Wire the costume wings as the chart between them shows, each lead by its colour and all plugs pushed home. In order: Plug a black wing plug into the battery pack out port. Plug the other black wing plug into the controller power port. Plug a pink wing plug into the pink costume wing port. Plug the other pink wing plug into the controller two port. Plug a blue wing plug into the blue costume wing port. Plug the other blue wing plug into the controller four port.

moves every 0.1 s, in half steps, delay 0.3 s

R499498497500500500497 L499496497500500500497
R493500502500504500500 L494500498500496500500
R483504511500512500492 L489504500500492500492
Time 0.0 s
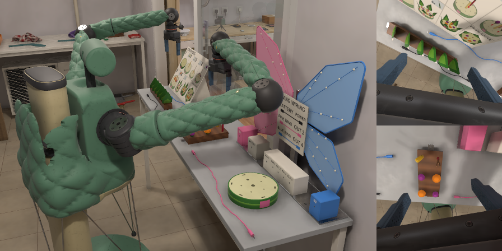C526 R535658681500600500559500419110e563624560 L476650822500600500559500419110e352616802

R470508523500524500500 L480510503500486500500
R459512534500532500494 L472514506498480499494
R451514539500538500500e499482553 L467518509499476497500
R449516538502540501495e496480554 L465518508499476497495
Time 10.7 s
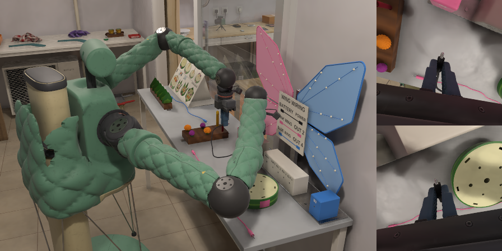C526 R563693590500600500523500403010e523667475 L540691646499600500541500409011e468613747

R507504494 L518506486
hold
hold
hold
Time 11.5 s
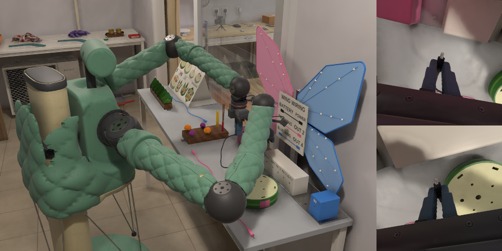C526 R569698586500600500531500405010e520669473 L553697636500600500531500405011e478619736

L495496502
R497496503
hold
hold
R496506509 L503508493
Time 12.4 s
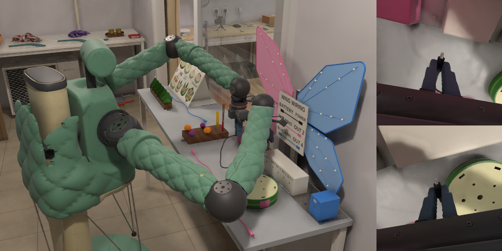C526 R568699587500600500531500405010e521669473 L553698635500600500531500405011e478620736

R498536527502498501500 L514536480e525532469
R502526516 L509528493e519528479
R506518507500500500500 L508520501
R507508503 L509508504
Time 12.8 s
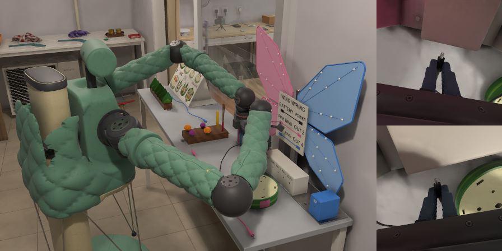C526 R568708595500600500531500405010e525667477 L558707629500600500531500405011e483624729

R509502504 L509502504
R509498505 L509496504
R509496505 L507496503
R509496504 L507496503
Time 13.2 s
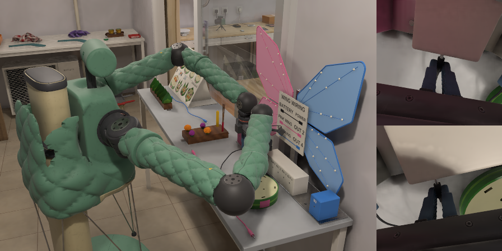C526 R570712596500600500531500405010e527667478 L560711629500600500531500405011e485628728

R507496503 L507498503
L505496504
hold
hold
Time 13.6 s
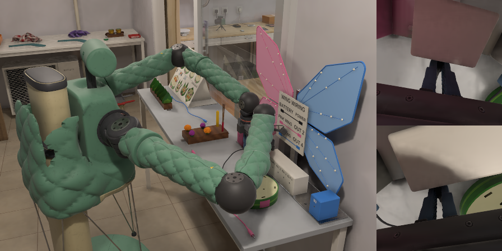C526 R572712597500600500531500405010e528666480 L562712629500600500531500405011e485628727

R503496503 L505496504
R507496505501500498500 L509496504
R509496505 L511496504
R511496504 L511496504
R511496504 L513498505
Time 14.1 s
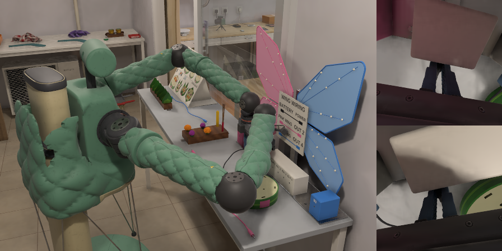C526 R572712597499600500531500405010e529666480 L562711630500600500531500405011e486629727

R510496506501500496500 L513498505
R507496505
hold
hold
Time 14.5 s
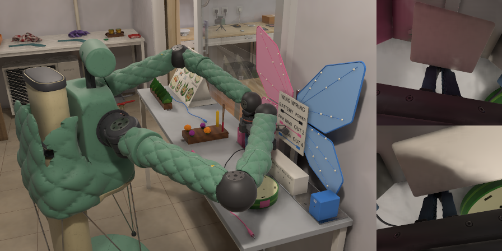C526 R574712597499600500531500405010e529665481 L564711630499600500531500405011e486630726

R499496502 L501498503
R496496500 L496498500
hold
R496496500
L496496500501500498500
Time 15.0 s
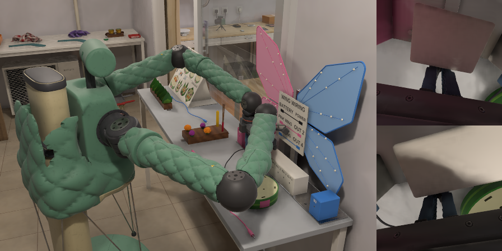C526 R574712597500600500531500405010e530665481 L564711630499600500531500405011e486630726

hold
hold
R496496500500500500514 L496496500500500500513
hold
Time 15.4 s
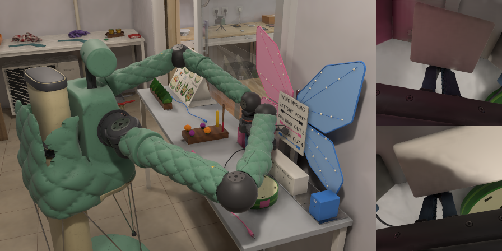C526 R574712597501600500531500405010e529666480 L564712630501600500531500405011e486629727

hold
hold
hold
hold
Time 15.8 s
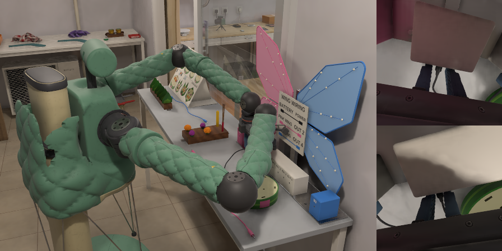C526 R574712598501600500531500405016e529666480 L564712630501600500531500405024e486629727

R494484500 L496486500
R491464496 L490464498e498488493
R482450487501510498500 L477450498500490500500
R472450468501524498500 L462450498500476500500
R467458453500534500500 L451462498500466500500
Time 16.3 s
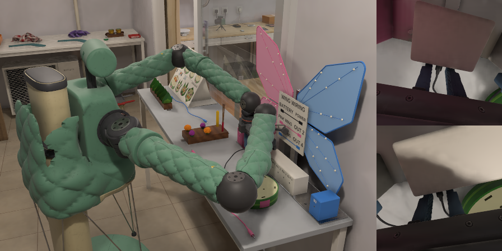C526 R574712597501600500531500405024e529666480 L563711630501600500531500405024e485629727

R468470445499538502500 L450474502500462500500
R470482437499540502503 L451484505500462500503e484472509
R473488430500540500500e441542458 L450488509500462500500e484472509
R474490424500538500500 L447490510500462500504e483474511
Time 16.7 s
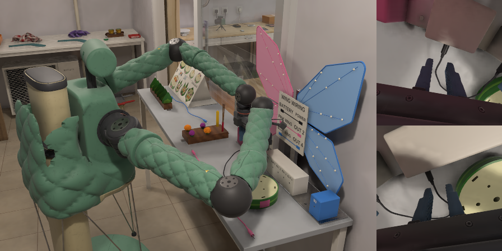C526 R569703591501600500517500401024e524667476 L557702629501600500544500410024e482621729

R475492415500540500500 L446494513499462502500e482478513
R476496412500540500500 L446494513499462502500
R479496410500540500500 L446494513500460500500
R479496410499538502500e421522461 L445496515500460500500
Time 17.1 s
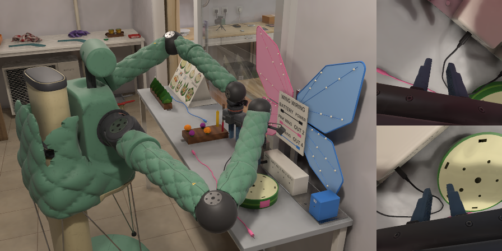C526 R564700580501600500493500400027e512675467 L548700630501600501565500424028e477613732

R478496412499538502503e413494458 L446498513500462500500
R478496408497540501500e409490459 L445498515500462500504
R477496410498538499500 L446496513499462502500
R479498409500538500500 L445498515499462502500
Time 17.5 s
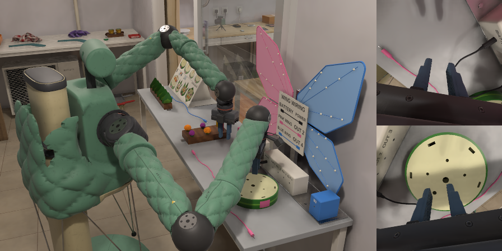C526 R559700559501600501462501408027e495684458 L536699633501600501585500448028e471606736

R479496409500538500500 L447496516500462500500
R479498410500538500503e425522484 L447498516500462500500e475468503
R479498409498540499500e428524487 L445498515500462500500
R479500409500540500500e429522490 L443500515500462500503
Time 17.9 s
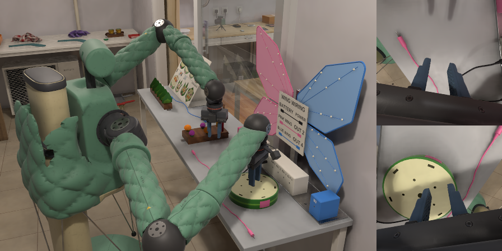C526 R555700542500600500440500420030e476685451 L526699636500600500595500470032e465600739

R479502410500538500500e429516490 L446504513500462500500
R479512415500536500500e428500492 L449512515499464502504
R480522424497532501500e423466488 L453522512499468502500e486474486
R482528440498526499503e428442487 L462528509500474500500e492468471
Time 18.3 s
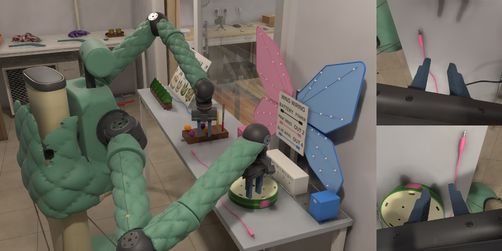C526 R551700521500600500418501443033e459690448 L514699639501600501600499501032e458592740

R485532456498520499500e442440490 L470534506500480500500e493460452
R490524475500512500500e465454495 L481524504500488500500e494460448
R495512490500506500500e488476498 Le500478466
hold
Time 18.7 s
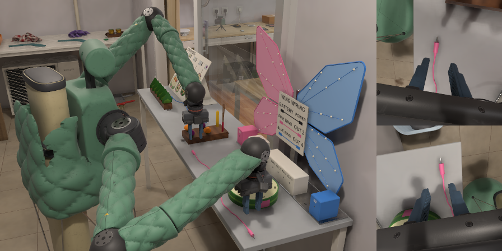C526 R547705505500600500407500464033e443686445 L505704642500600500597500524036e453585738

hold
hold
hold
hold
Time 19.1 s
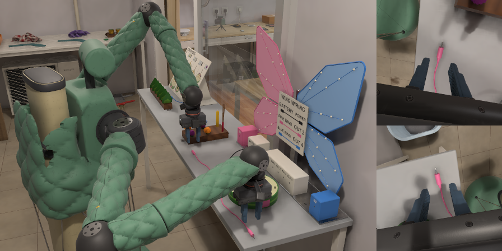C526 R546708501500600500405500469036e437680445 L503708642500600500596500529036e452579732

hold
R499510502500500500492e499476497 L497512501500498500492e512502485
R499524502e494458498 L497526501e517500472
R499538502500502500500e494468498 L498540499e522498459
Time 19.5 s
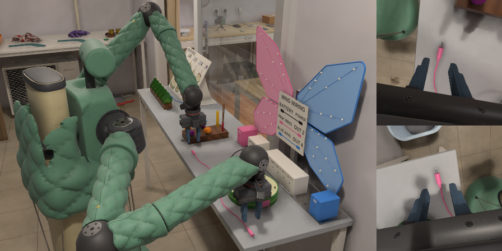C526 R546708501500600500405500469036e437680445 L503708642500600500596500529036e452579732

R500546500e498492499 L500548500e525498452
R500544500 L498546499e524500454
R498536499 L498538499e521502461
R497526501501500498500 L497526501e518504470
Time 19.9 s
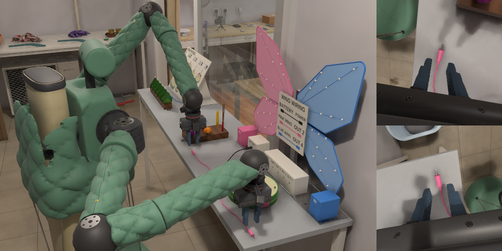C526 R547713502500600500405500469028e436674444 L503713642500600500595500530028e454578727

R495518502 L497518501e515504478
R497506501 L497508501
hold
hold
